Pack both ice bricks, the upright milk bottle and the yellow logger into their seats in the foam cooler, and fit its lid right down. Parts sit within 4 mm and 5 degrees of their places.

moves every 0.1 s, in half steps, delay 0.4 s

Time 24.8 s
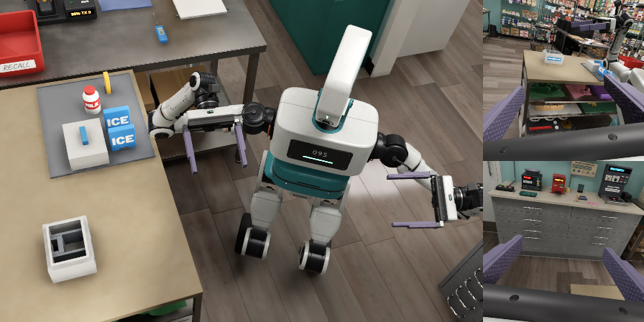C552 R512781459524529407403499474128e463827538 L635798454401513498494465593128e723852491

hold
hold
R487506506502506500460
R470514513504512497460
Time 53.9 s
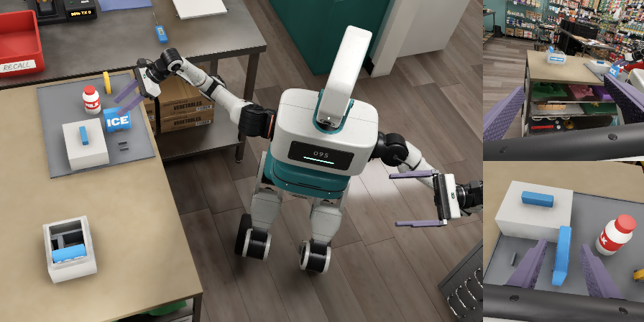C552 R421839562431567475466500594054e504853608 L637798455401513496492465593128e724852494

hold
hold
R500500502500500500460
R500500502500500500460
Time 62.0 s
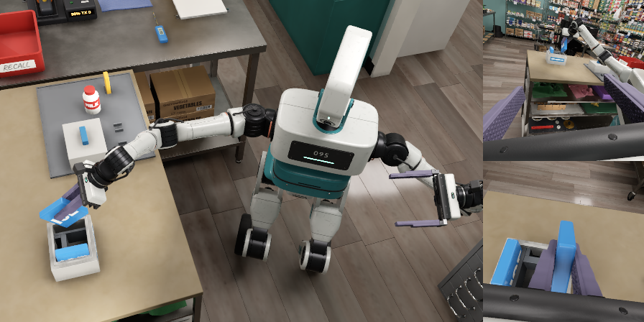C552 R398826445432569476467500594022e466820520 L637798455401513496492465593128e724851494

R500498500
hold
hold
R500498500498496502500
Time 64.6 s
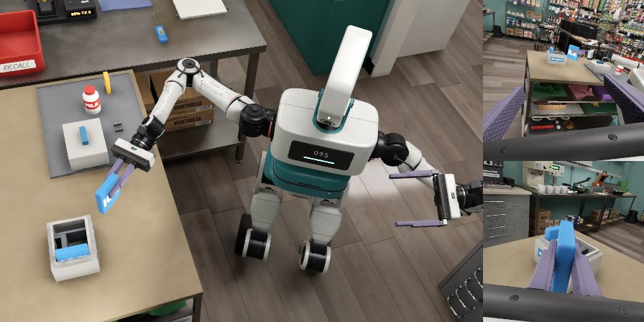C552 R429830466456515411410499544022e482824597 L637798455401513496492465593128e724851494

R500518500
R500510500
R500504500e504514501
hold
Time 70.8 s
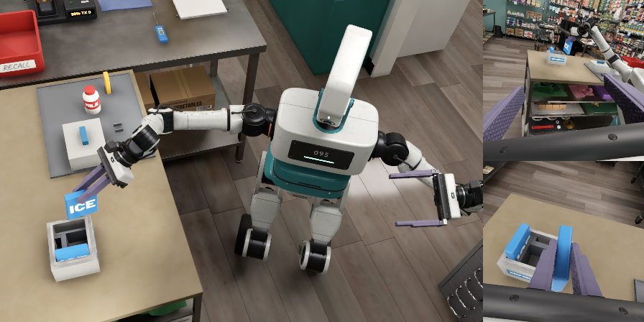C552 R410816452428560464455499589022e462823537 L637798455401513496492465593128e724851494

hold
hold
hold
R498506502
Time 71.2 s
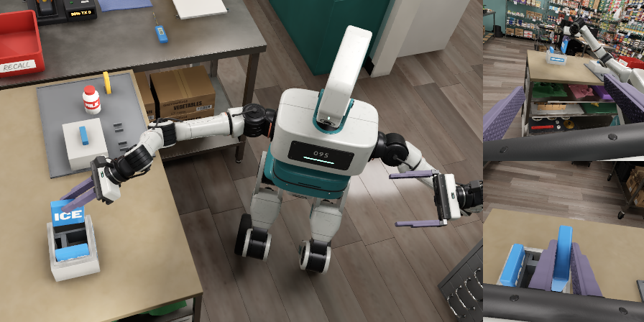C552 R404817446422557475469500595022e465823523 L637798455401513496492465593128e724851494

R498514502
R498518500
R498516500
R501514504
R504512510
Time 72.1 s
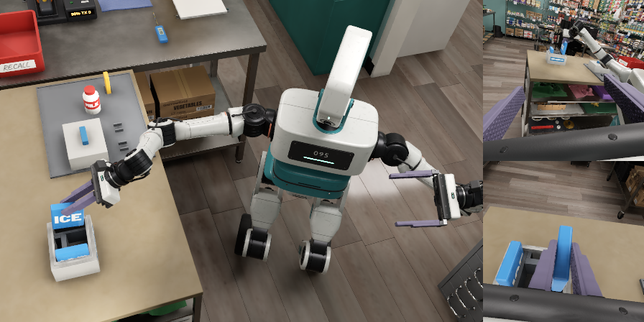C552 R403822447421556475469500595022e464825526 L637798455401513496492465593128e724851494

R491546493506500487500
R493552495502500490500
R498548498501500494500
R498536500
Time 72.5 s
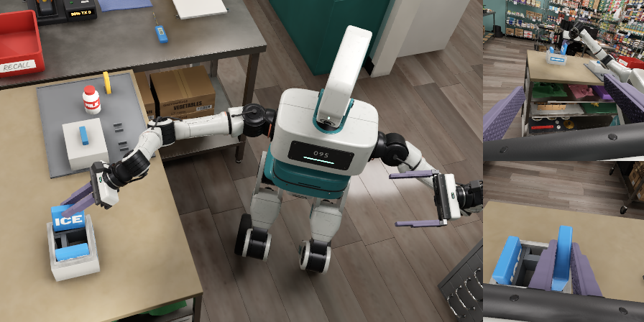C552 R402825447423559475469501595022e464825526 L637798455401513496492465593128e724851494

R500522500
R500512500
hold
hold
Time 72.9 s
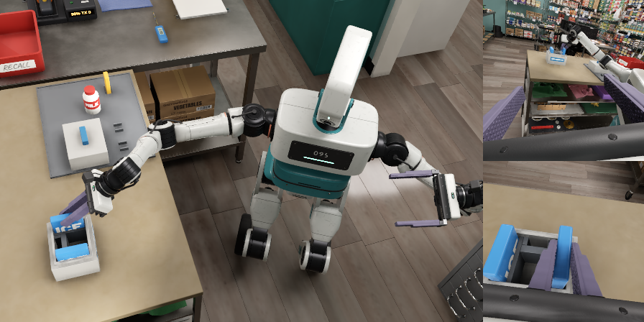C552 R400837446430567477470501595022e465827525 L637798455401513496492465593128e724851494

R502500500500500500540
R502500500500500500540
R500500500500500500540
R500500500500500500540
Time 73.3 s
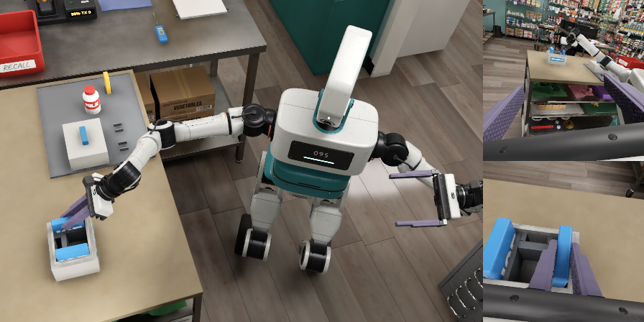C552 R400841446430567477470500595022e464828527 L637798455401513496492465593128e724851494

R500500500500500500540
R500500500500500500529
hold
hold
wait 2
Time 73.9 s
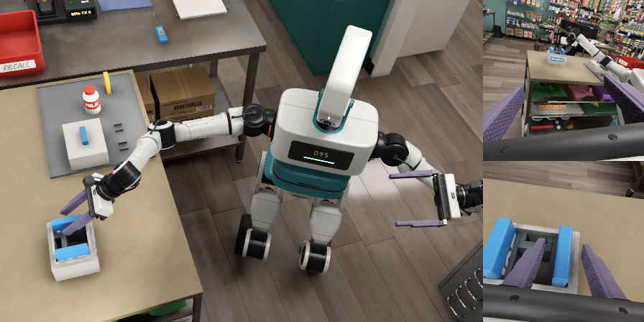C552 R400841446430568477470500595062e464828526 L637798455401513496492465593128e724851494

R500486500
R501470506
R500460528500502502500
R499458557500504502500
R499468583
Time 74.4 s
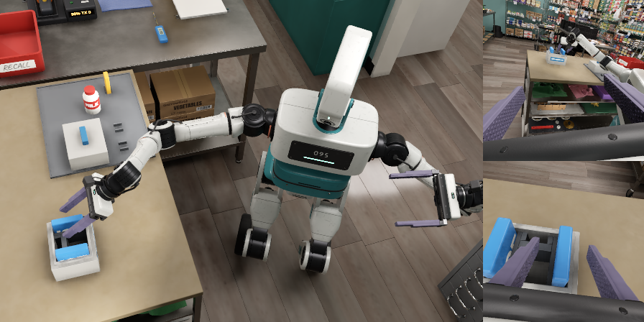C552 R400841446430568477470500595078e464828526 L637798455401513496492465593128e724851494

R502480601500504500500
R501490607500504500500
R501496607500502500500
R501498607500502500500
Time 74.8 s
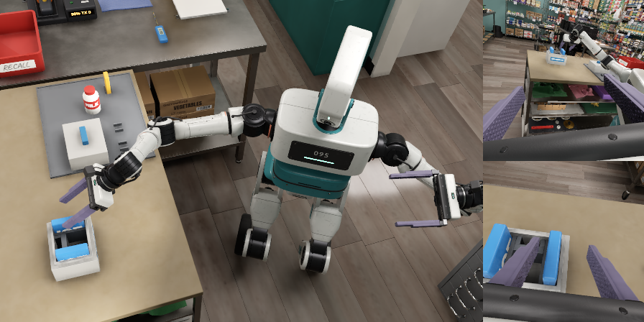C552 R400833452429567478471500596078e464826530 L637798455401513496492465593128e724851494

R501498607500504500500
R501498607500504500500e533464608
R501498607500504500500e540474601
R501498607e545482592
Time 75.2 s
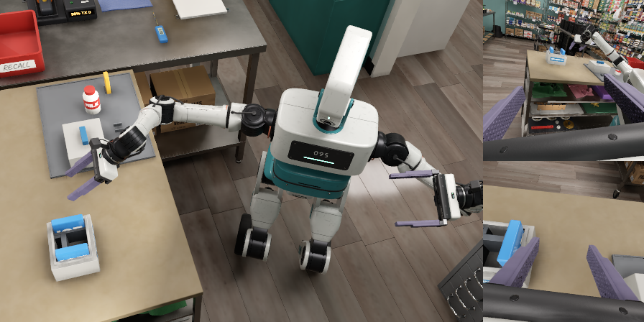C552 R400830474428566479473500596078e462822553 L637798455401513496492465593128e724851494

R501498607500502500500e553488591
R501498607500504500500e555494582
R503498607e556504574
R502498605502504500500
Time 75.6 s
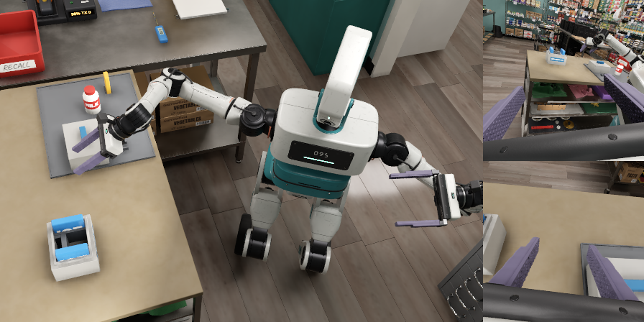C552 R401829498426565481475500597078e469814577 L637798455401513496492465593128e724852494

R501498607
R501498607500504502500
R501498607e556528548
R500498605500504500500e542554536
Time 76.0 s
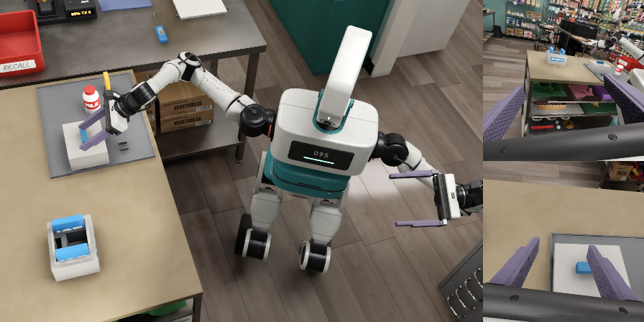C552 R401829521426564482477500597078e481813596 L637798455401513496492465593128e724851494

R501498607500504500500e525572518
R501498607500504500500e518582509
R501498607500504502500e510578498
R500498603500504502500e500574488
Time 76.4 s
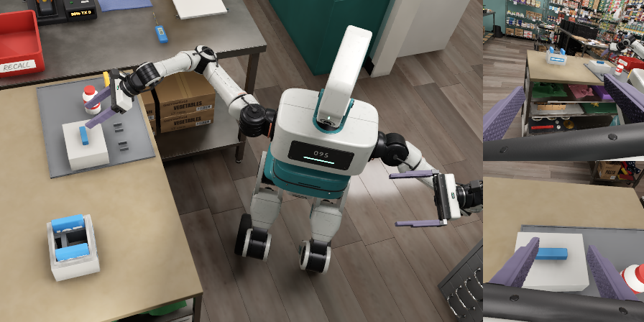C552 R401828544424563484480500598078e495817608 L637798455401513496492465593128e724852494

R499498597e493562481
R499500573502504500500e487542480
R501498544e487524484
R501498520e493512491
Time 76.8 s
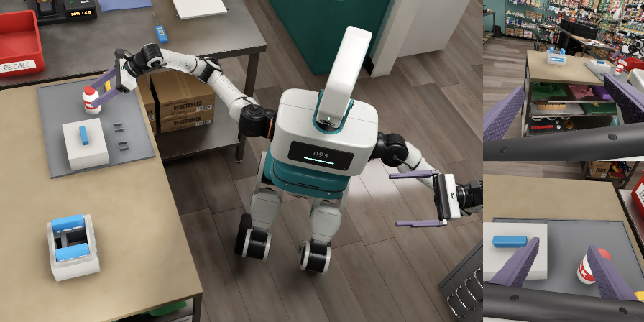C552 R401828565424563485482500598078e499834611 L637798455401513496492465593128e725852494

R499498506
hold
hold
R494508499
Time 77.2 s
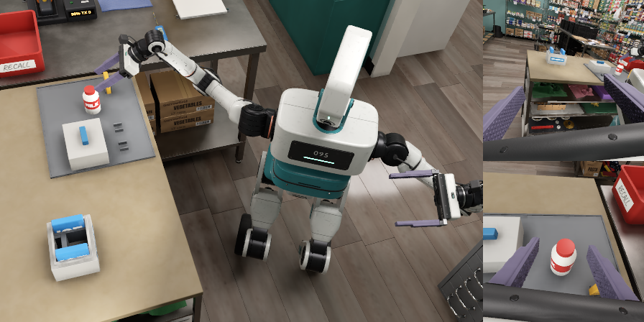C552 R401828583423562487483500599078e498844607 L637798455401513496492465593128e724851494

R486518498
R475530498e487526480
R467538495e482534473
R467540493e489524481
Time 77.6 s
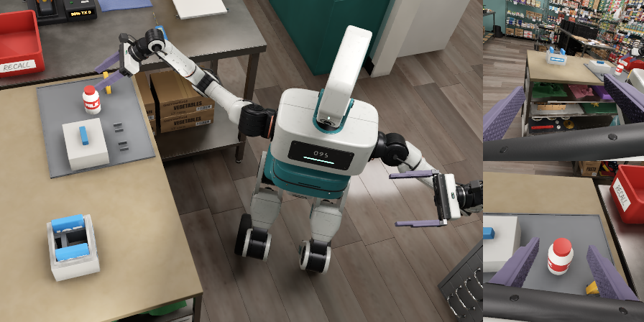C552 R401827585423563488484500599078e497845607 L637798455401513496492465593128e724852494

R473534494
R479524495
R486518498
R492510499
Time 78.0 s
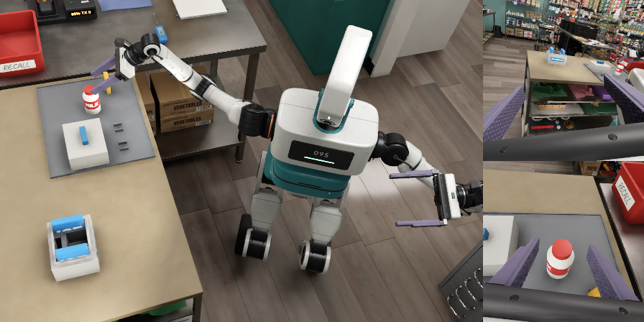C552 R396833584423563488484500599078e495849603 L637798455401513496492465593128e724851494

R498502500
hold
hold
R500500500500500500460
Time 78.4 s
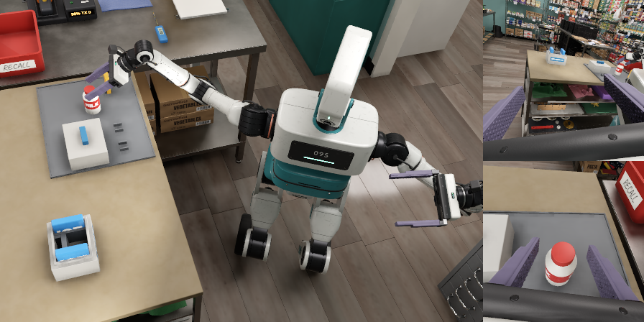C552 R392839583423563488484500599078e495851602 L637798455401513496492465593128e724851494

R500500500500500500460
R500500500500500500460
hold
R500500500500500500460
R500500500500500500460
R500500500500500500490
R500500500500500500490
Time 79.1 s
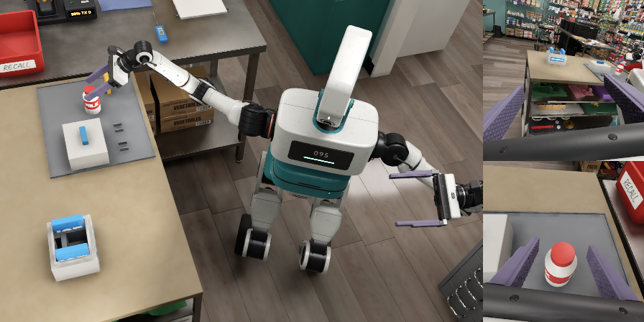C552 R391840583423563488484500599070e495851602 L637798455401513496492465593128e724851494

R500492500500500500490
R500476500
R500452498
R501430494500496500500e470460492
R503412483500492502500e464450488
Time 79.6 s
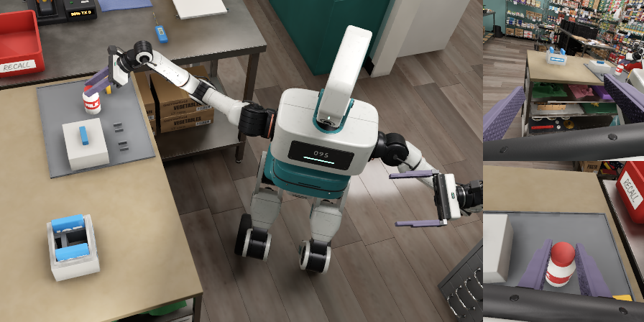C552 R391840583423563488484500599037e495851602 L637798455401513496492465593128e724851494

R504402471500490502500e461442482
R504406451500490502500
R507422428500488500500
R508442412500488502500
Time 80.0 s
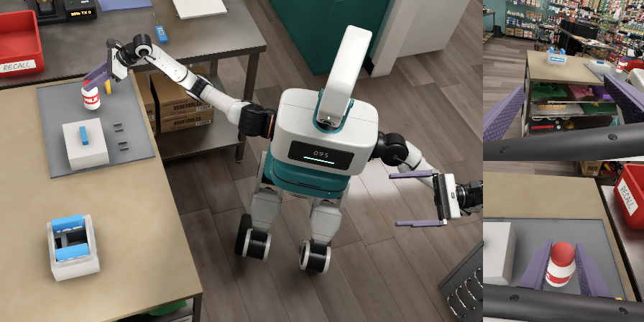C552 R391831583423563487483500598037e491845602 L637798455401513496492465593128e724852494

R511462401500490502500e470482466
R512478395498490502500e472490466
R511492391498490500500e477492469
R511498391500490500500e477490467
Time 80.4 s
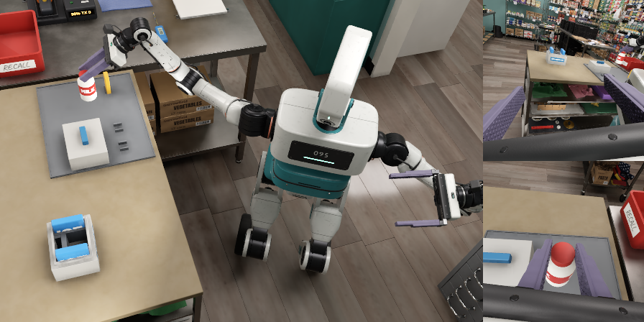C552 R393811572425563480474500597037e482832597 L637798455401513496492465593128e724851494

R513498391500490500500e476490463
R513498391500490500500e476486461
R513498391500490500500e478484461
R513500391500490500500e477486455
